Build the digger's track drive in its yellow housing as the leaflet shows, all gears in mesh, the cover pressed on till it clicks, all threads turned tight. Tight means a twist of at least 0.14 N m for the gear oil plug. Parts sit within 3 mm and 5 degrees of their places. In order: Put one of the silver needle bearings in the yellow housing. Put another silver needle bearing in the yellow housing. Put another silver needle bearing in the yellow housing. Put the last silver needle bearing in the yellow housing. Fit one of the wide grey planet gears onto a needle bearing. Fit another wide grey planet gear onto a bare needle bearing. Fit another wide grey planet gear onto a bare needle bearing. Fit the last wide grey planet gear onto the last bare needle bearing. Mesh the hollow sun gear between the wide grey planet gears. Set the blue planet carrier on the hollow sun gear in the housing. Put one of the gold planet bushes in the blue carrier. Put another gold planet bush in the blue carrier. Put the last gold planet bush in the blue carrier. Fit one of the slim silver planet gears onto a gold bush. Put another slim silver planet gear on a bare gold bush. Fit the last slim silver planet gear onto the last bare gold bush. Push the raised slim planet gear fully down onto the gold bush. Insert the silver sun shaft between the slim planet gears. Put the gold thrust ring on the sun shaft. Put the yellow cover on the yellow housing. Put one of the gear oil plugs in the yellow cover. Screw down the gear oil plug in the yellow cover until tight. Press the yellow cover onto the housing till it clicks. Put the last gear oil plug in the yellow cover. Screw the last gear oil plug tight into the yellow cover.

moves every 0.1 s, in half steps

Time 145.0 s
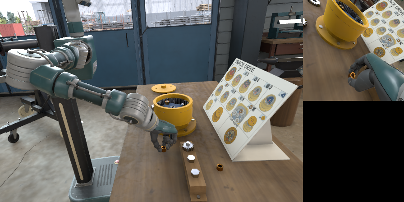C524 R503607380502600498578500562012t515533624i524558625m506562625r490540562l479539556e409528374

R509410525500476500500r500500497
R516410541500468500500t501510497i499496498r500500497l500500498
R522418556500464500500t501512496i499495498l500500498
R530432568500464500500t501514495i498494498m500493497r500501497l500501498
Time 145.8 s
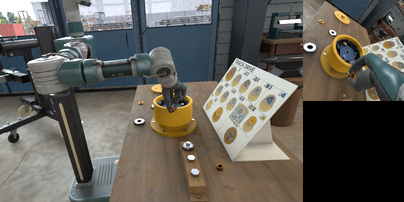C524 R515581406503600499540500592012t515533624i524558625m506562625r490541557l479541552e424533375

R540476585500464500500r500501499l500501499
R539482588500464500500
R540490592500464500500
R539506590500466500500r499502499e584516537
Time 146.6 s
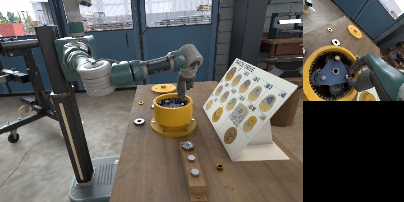C524 R529585434503600500501500600012t515533624i524558625m506561625r489543556l478542551e453541386

R497510503i499496499
R497500503499500498500t501510497i499497499
hold
hold
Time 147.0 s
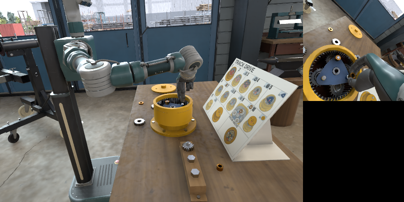C524 R529586434503600500501500600012t515533624i524558625m506561625r489543556l478542551e453542387

R498504501502500499500
R496512502503500501500
R496514502
R498512501
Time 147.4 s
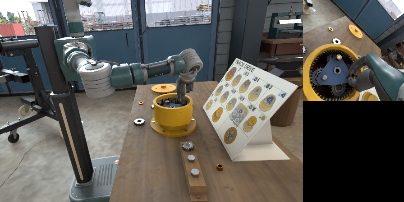C524 R529588434503600501501499600012t515533624i524558625m506561625r489543556l478542551e453543387

R498512501
R496512502
R497508503
hold
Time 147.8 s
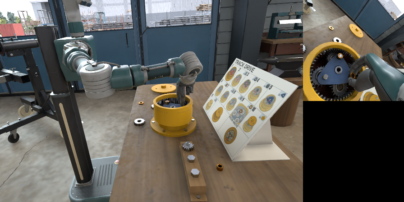C524 R529590434503600501501499600012t515533624i524558625m506561625r489543556l478542551e453543387

hold
hold
R499504503
R497510503t500507498i499497499m500496498
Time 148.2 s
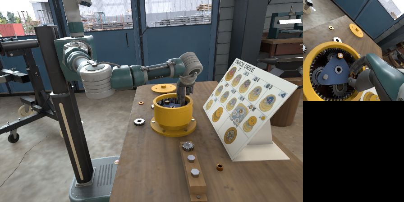C524 R529591434503600501500499600012t515533624i524558625m506561625r489543556l478542551e453544387

R497508503t500502500i500499500m500499500
Rt500499500i500501500m500501500
Rt500499500i500502500
Rt500499500i500502500m500502500
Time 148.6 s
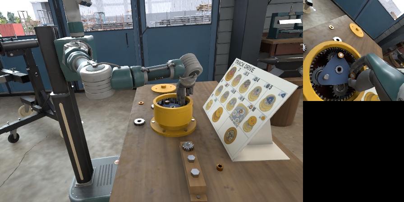C524 R529592434503600501501499600016t515530624i524560625m506563626r489543556l478542551e453544387

Rt500498500i500503500m500503500
Rt500497500i500504500m500504500
Ri500503500
Ri500504500r500499502l500499501
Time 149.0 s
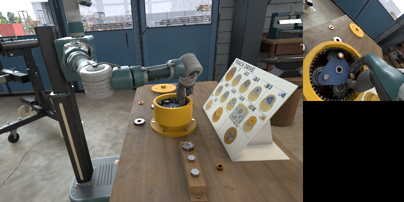C524 R529592435503600501501499600022t515528624i524564625m506566626r489543556l478542551e453544387

Rr500498506l501498505
Rr500498504l500499504
Rr501497504l501498504
Rr501498504l501498503
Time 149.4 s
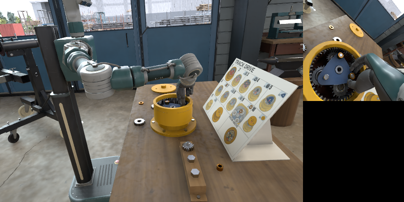C524 R529592435503600501501499600024t515527624i524566625m506567626r490540561l478539556e453544387

Rl501499503
R499494503r500500502
R498470501r500500502l500500501
R497446499500502500500t500497500i500503500m501502500l500500501
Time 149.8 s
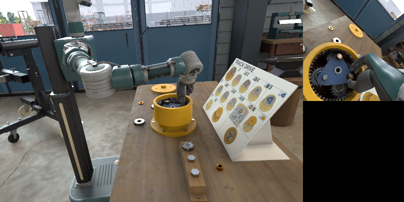C524 R529588434503600501501499600024t515527624i524566625m506567626r491539565l479539558e453543387

R500436480500516500500t500493500i500507500m501507500l500500501
R507444460500530500500i500507500r499501501
R511460441500538500500
R512478433500540500500l500500501
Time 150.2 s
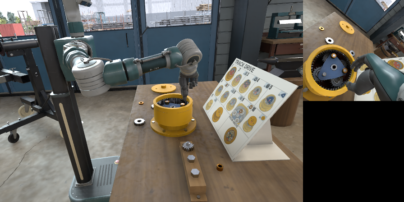C524 R531578425503600501522499598038t515521624i524573625m507574626r490540566l479539559e449540384

R514488433500540500500e471488484
R513494435498540501500e475490487
R512498438498540501500e477490488
R513502440499540498500
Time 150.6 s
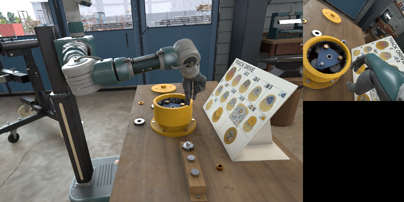C524 R534577411502600500549499587038t515521624i524574625m507574626r490540566l478539560e444538381

R512504442499538498500
R511508441498540501500
R512508442498540501500
R510510443499540498500
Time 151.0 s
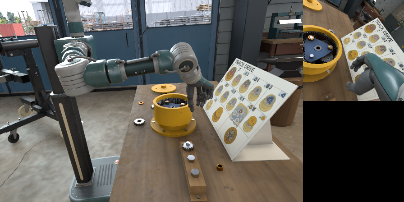C524 R537579398502600499572500570038t515521624i524574625m507574626r490540566l478539560e440537379

R511512445499540498500
R511514445498540501500
R511514445498540501500
R511516445500540500500
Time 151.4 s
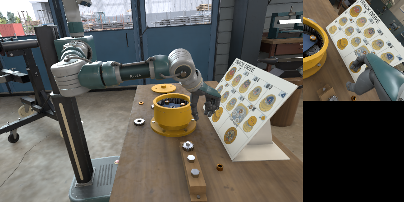C524 R540582386501600498589500546038t515521624i524574625m507574626r490540566l478539560e437537378

R511518445500540500500
R512522447498540501500
R512526447497540499500
R512528447497540499500
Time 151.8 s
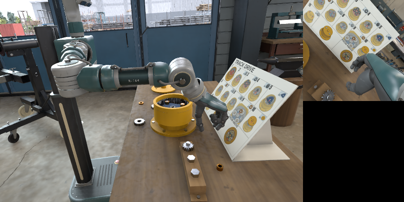C524 R543588374501600497598500519038t515521624i524574625m507574626r490540566l478539560e437538378

R510534448498540501500
R511540449500540500500
R510548452500540500500
R508554457497538499500
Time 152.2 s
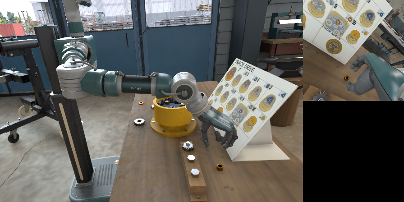C524 R545597363499600498600500491038t515521624i524574625m507574626r490540566l478539560e439540379

R505558472497534499500
R503554481498530501500
R499534492498518501500
hold
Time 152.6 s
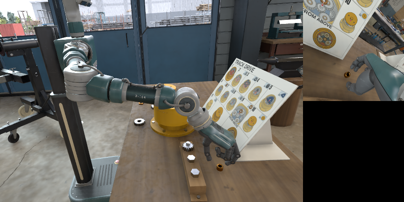C524 R546606360499600497597500474038t515521624i524574625m507574626r490540566l478539560e442542381

R497498503499502498500
R497496503
hold
R499500503t500502500i500498500m500498500e510496502
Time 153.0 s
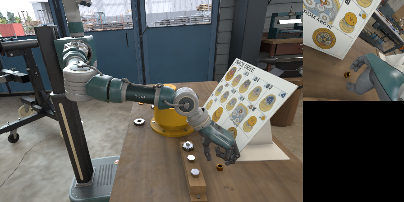C524 R546606360499600497596500473038t515521624i524574625m507574626r490540566l478539560e442542381

R506514504t501505499m499497499l500500499
R511528504t500501500m500498500l501500500
R506536504
R502530504
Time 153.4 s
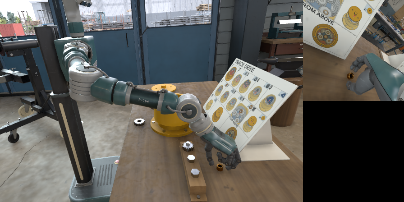C524 R548612360499600497596500474034t515522624i524572625m507572626r490540566l479539560e445543382

R497516503
R497504503
hold
Rt500502500i500498500m500497500
Rt500508500i500492500m500491500
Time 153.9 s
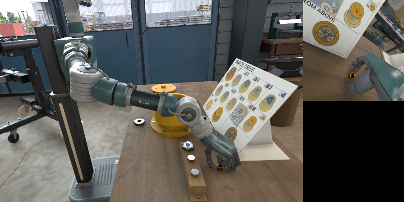C524 R548614360499600497596500473034t515522624i524571625m507571626r490540566l479539560e445544382

Rt500511500i500489500m500488500
Rt500511500i500489500m500494500
Rt500504500i500495500m500495499
Ri500500499
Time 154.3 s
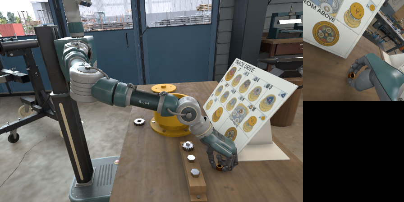C524 R548614360499600497596500473015t515531625i524560626m507562626r490540566l479539560e445544382

Rt501506498i499498499m499494498r500500498l500501498
Rt501512496i499495498m499492497r500500497l500500497
R497494503t501514495i499494498m499492496
R495472504t501515495i499493498m500490496r500500497l501500497
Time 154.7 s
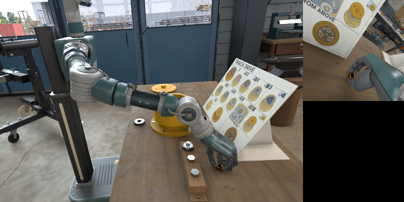C524 R548614360499600497596500474012t515533624i524560625m506561626r490540564l479539557e445544382

R492444508500502500500r500500497
R484420522500506500500l501501498
R475412542500508500500r500500497l500500498
R465414559500508500500
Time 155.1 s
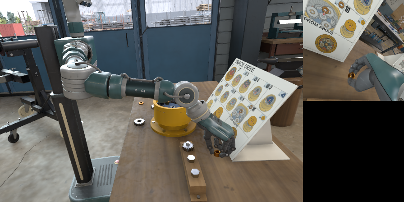C524 R545600365499600497596500470012t515533624i524559625m507560626r490540561l479540555e439540379

R458426573501510502500r500501497l500500498
R451438583499510503500
R449448588498510501500
R446456591500510500500t500514495r500501498l500501499
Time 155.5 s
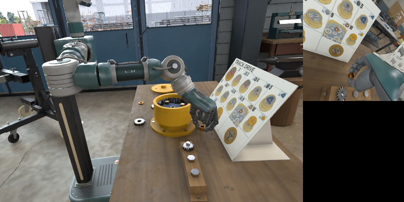C524 R536586381499600496593499464012t515533624i524559625m507560626r490541558l479540553e431536376

R446464596501510502500
R445470598501510502500
R445478598501510502500i499495498r500501499l500501499
R443484599501510502500
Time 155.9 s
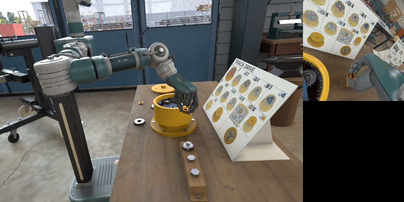C524 R525580400500600497590499457012t515532624i524559625m507560626r490542556l478541552e427535376

R444492601501510502500
R446504600501510502500
R451516592499508503500
R463532566499506503500
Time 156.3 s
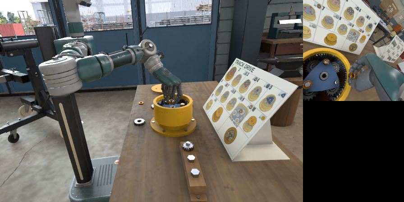C524 R514580420499600497587499451012t515532624i524559624m507560626r490542556l478541551e431536377

R479540537
R489530516
hold
hold
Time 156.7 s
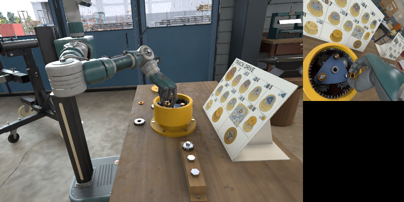C524 R512586425499600497586500450012t515532624i524559624m507560626r490542556l478541551e433537377

hold
R503502507e507496501
R507506510499500498500e512496503
R507508510
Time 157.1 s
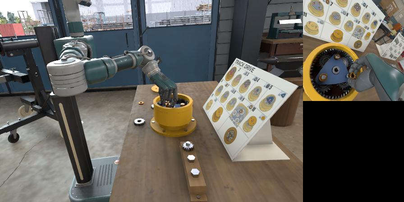C524 R512586426499600497586499450012t515532624i524559624m507560626r490542556l478541551e435537378

R500512504
R496514502
R496512502
R499506503
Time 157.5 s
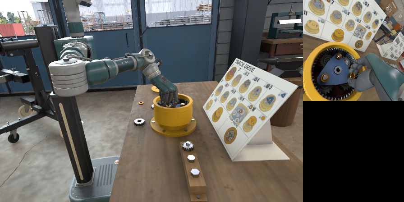C524 R513589426499600497586499450012t515532624i524559624m507560626r490542556l478541551e435537378

hold
hold
hold
R499504503
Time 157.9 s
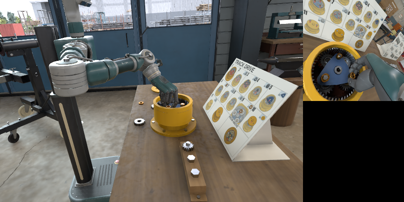C524 R513589426499600497586499450012t515532624i523559624m507560626r490542556l478541551e435537378

R499510503t500510497i499496499m499493497r500501500
Rt500504499i500499500m500498499
Rt500499500i500501500m500501500r500499500
R496500502i500502500r500499500
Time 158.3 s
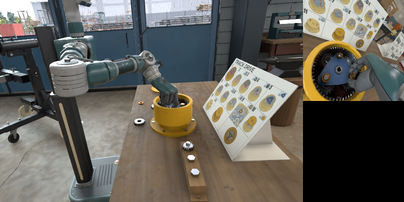C524 R513591426499600497586499450015t514531624i524560625m507562626r490542556l478541551e435537378

Rt501499500i500502500m500502500
Rt501498500i500503500m500502500
Rt500497500i500503500m500503500
hold
